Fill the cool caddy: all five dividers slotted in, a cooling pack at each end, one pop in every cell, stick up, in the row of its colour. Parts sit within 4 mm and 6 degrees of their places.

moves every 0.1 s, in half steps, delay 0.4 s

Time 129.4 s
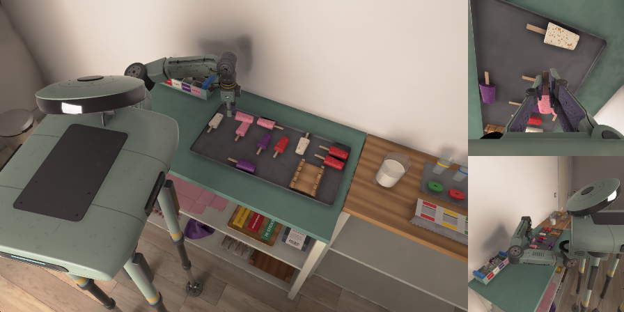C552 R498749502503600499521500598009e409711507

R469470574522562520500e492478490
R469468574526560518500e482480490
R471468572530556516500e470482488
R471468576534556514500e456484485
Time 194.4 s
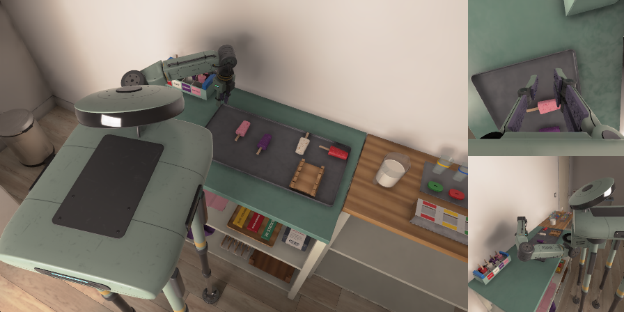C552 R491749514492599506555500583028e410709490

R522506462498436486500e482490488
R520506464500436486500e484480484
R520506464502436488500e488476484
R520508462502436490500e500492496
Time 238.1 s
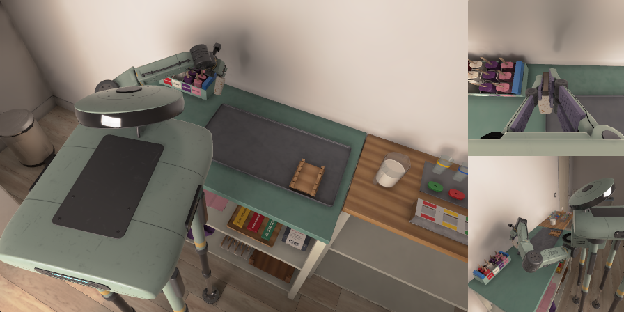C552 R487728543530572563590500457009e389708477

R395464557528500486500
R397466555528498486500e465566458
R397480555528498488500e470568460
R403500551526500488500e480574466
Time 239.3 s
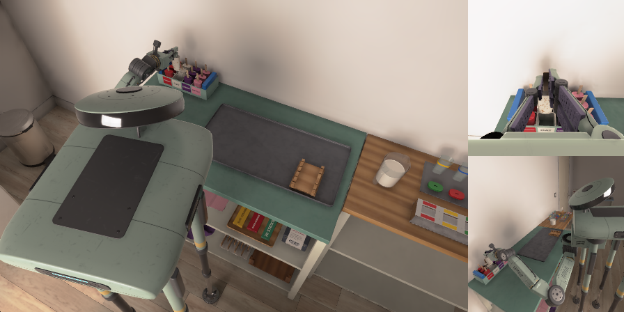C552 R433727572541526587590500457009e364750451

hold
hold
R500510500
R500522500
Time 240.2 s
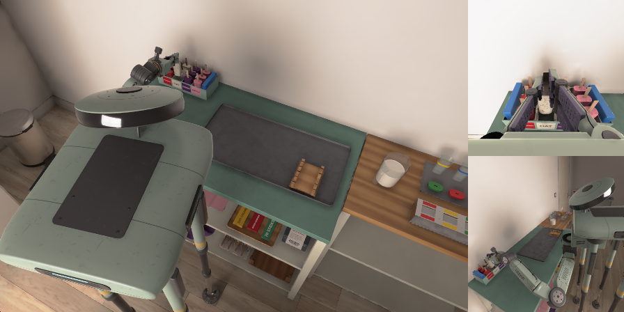C552 R434735571541527587591500458009e365758448

R500536500e486476484
R500526500e492480492
R500516498e494484494
hold
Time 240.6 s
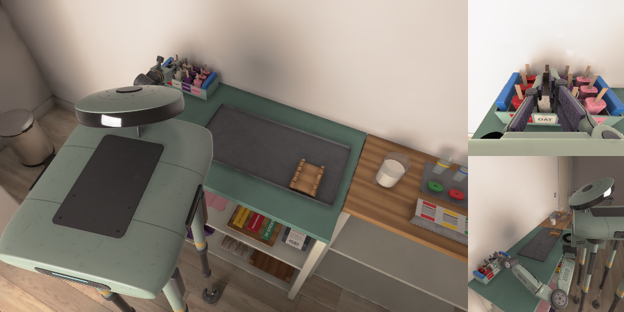C552 R434746571540526588591499458009e364760445

hold
hold
R500500500500500500512
hold
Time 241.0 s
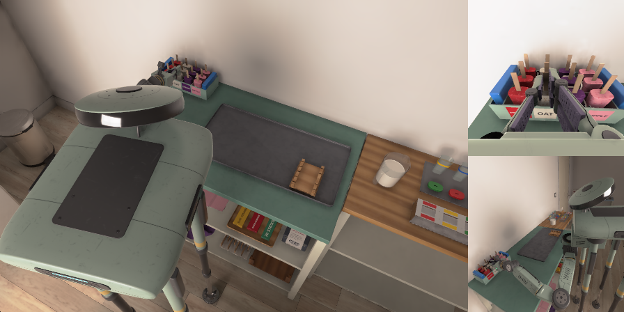C552 R434752571540526588591499458009e362756443

hold
hold
hold
hold
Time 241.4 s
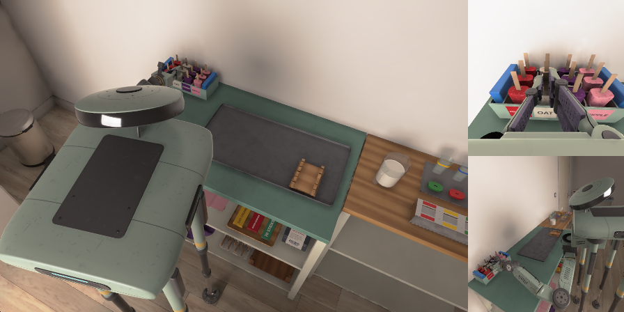C552 R434752571540526588591499458010e361755442

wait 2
R496492492
R490480482
R484464466
R481452456500500500539
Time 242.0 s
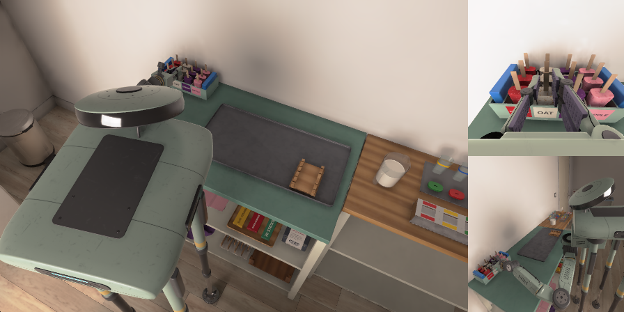C552 R434752571540526588591499458021e361755442

R479442452
R479438454
R482444462
R488456472
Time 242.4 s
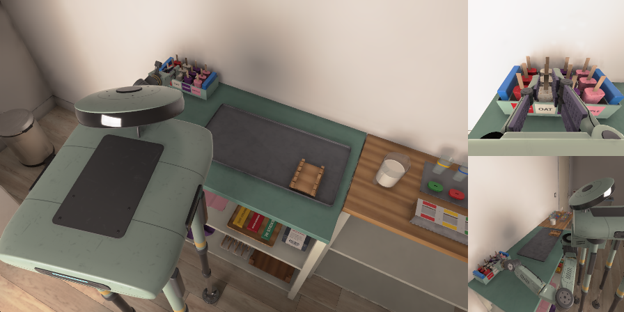C552 R431745564540526588591499459021e359751436

R492472482
R494482490
hold
hold
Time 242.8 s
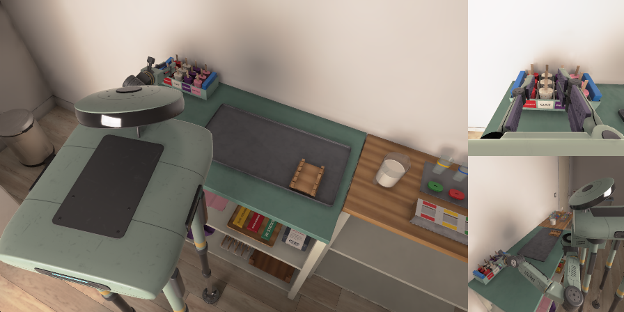C552 R427734557540526588591499459046e356744430

hold
R500500500
hold
hold
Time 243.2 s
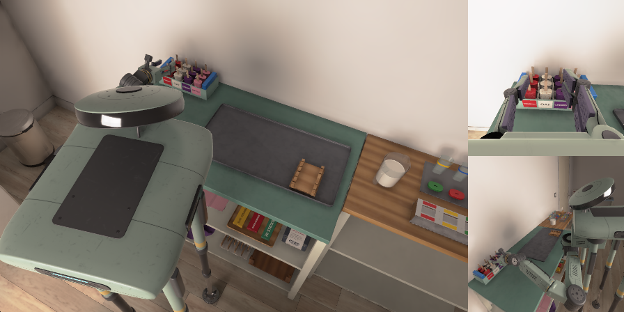C552 R426731555540526588591499458060e355740427

hold
hold
hold
hold
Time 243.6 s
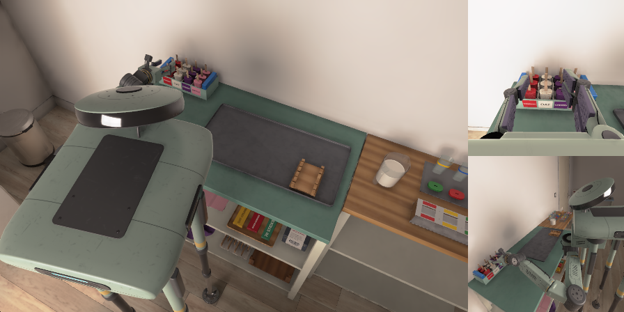C552 R426731555540526588591499458060e355741427

hold
hold
hold
hold
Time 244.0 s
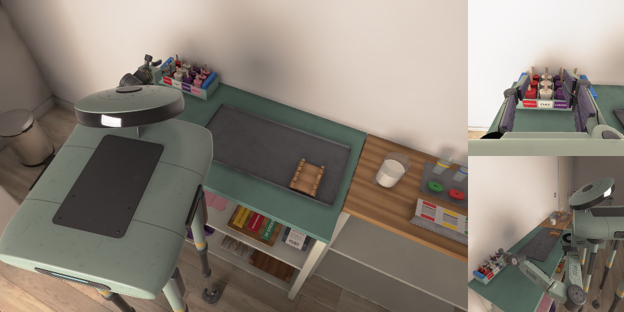C552 R426731555540526588591499458060e355741427

done
